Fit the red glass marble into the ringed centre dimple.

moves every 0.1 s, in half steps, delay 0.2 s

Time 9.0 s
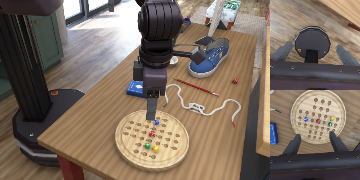C539 R510592347501600500493500400070e443503385 L480575486500600500493500400110e466489559

hold
hold
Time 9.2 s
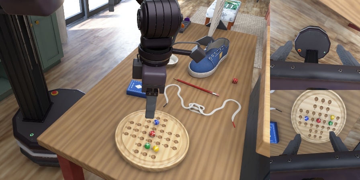C539 R510591347500600500493500400070e442502385 L480576486500600500493500400110e466489559

hold
hold
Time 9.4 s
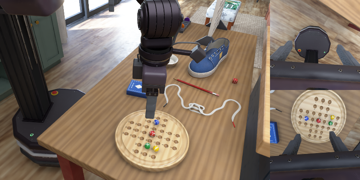C539 R510591347500600500493500400070e443502385 L480576486500600500493500400110e466489559

hold
hold
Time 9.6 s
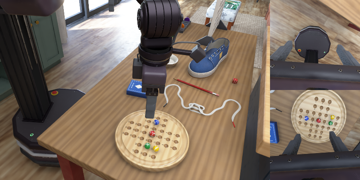C539 R510591347500600500493500400070e443502385 L480576486500600500493500400110e466489559

hold
hold
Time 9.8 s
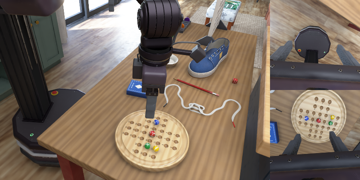C539 R510591347500600500493500400070e443502385 L480576486500600500493500400110e466489559

hold
hold
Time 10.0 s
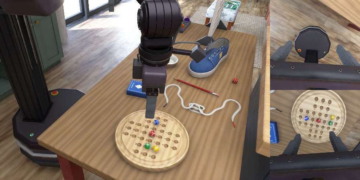C539 R510591347500600500493500400070e443502385 L480576486500600500493500400110e466489559

done
